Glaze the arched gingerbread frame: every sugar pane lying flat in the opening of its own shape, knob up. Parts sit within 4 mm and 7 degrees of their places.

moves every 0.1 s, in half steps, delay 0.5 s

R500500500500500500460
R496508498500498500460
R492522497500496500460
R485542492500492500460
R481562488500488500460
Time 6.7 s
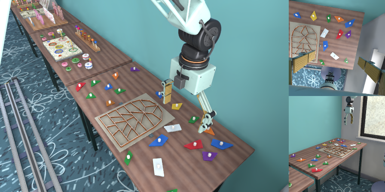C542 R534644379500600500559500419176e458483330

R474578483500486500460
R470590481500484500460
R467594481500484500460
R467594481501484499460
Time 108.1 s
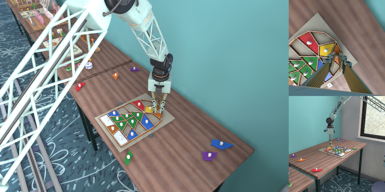C542 R518711455500600500598500480020e473535395

R501470499
R506462492500498500500
R514468482
R529474463499494501500
R545480446499490501500
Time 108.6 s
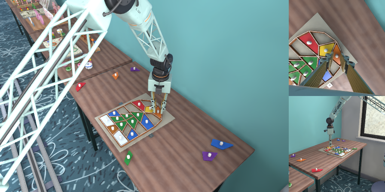C542 R518711455500600500598500480030e473535395

R562488425500488500500
R568494414500486500500
R573498410500486500500
R574500412497484500500
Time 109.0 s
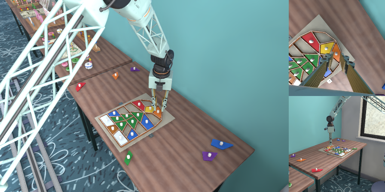C542 R520704453500600500598500481030e472530392

R573500410497484500500
R571500412499486499500
R573500410499486499500
R573502410499486499500
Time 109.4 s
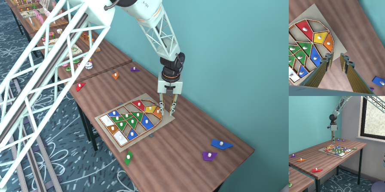C542 R531701439500600501599500489030e479527382

R571502412497486497500
R571504412497486497500
R571508412496484498500
R571512412497484500500
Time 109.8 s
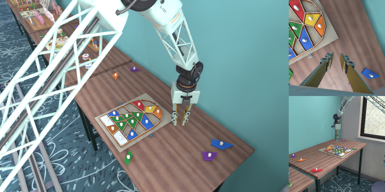C542 R546701420499600501600501501030e489526371

R565514420499486499500
R557514432499490496500
R541516453497492497500
R526516469
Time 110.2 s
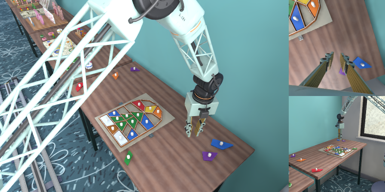C542 R561702402500600501599500511030e499526359

R512510486497498497500
hold
hold
hold
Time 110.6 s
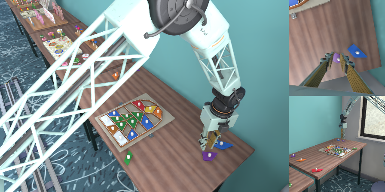C542 R574704385499600501598501521030e508529349

R499514499500500500500
R499528499
R500534500
R499524501
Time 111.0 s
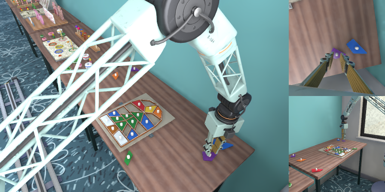C542 R578706381500600500597500524030e510531347

R500512500
hold
hold
R500498500500500500482
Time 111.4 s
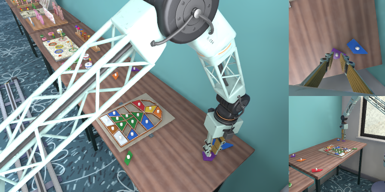C542 R578709380500600500597500523030e511533347

R500500500
hold
hold
hold
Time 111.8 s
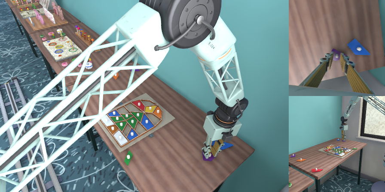C542 R578712381500600500597500523030e512535348

hold
R500496500
R500480500
R499464501
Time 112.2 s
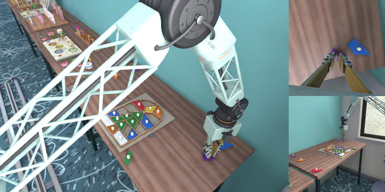C542 R578712381500600500597500523018e512535348

R491450505
R479448513500504500500
R462454526500508500500
R441464539499512501500
R426480553499514501500
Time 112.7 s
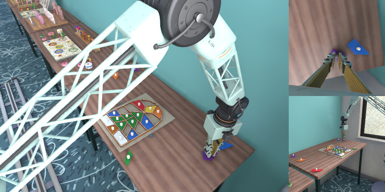C542 R578710381500600500597500523013e512534348

R413488559499518501500
R409496563500520503500
R409498563500520503500
R409502560500518503500
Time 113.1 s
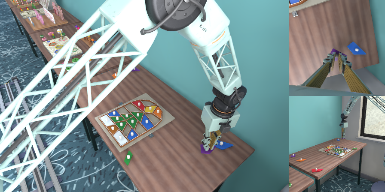C542 R573701383501600501598499521013e505526347

R407500562501518501500
R409500563503518503500
R409500563501518504500
R410500562501518504500
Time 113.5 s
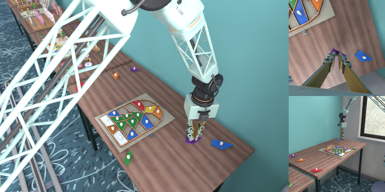C542 R554698397501600500600499507013e495520356

R410500562500520503500
R409500563501520501500
R409500563503518503500
R409500560503518503500
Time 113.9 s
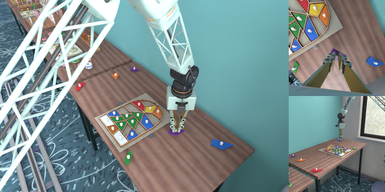C542 R535698410501600500600499493013e484517365

R410498562503520503500
R409502563500520503500
R409500563500518503500
R409502563503518503500
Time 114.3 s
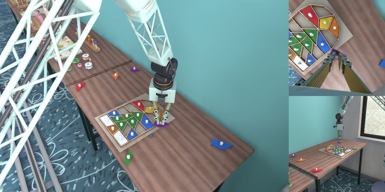C542 R517698423501600499598498479013e473515375

R410504562503518503500
R409508560503518503500
R410512562503518503500
R419514557503518503500
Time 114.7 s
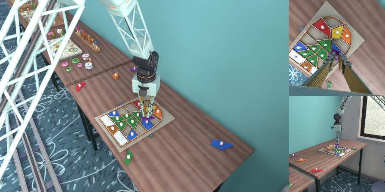C542 R498698436501600499594498466013e461514383

R429514550503516503500
R450516537501510504500
R468514521501506501500
R485510511
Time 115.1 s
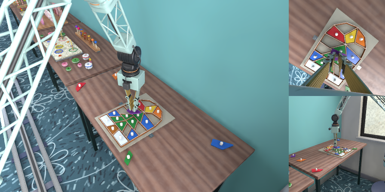C542 R479699449501600499588499453013e449515392

hold
hold
hold
R503516500501500501500
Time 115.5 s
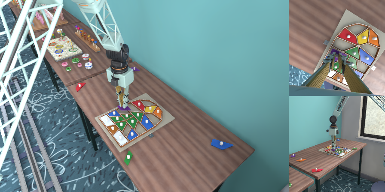C542 R466702458501600499583499445013e440518400

R504530502
R503536500
R500528500
R500520500
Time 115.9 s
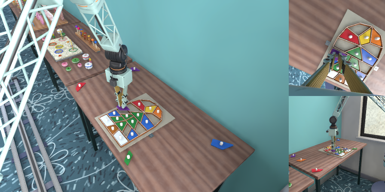C542 R465703459501600500583499444013e439519401

R500514500500500500516
R500506500
hold
R500502500
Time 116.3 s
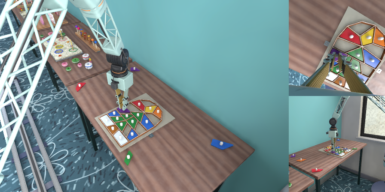C542 R465708459500600500583500444013e441522403

hold
hold
R500498500
R500484500
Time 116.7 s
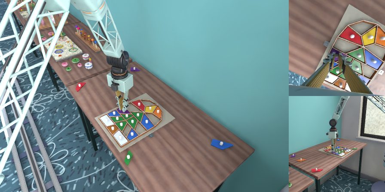C542 R465711459500600500583500444020e442524405

R499470501
R493462507500498500500
R482466516500496500500
R462474529500492500500
R444482542500488500500
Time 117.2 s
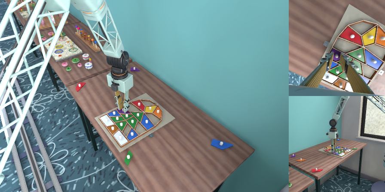C542 R465711459500600500583500444030e442524405

R426488556500482500500
R416494565499480501500
R410498567500478500500
R410502567501478501500
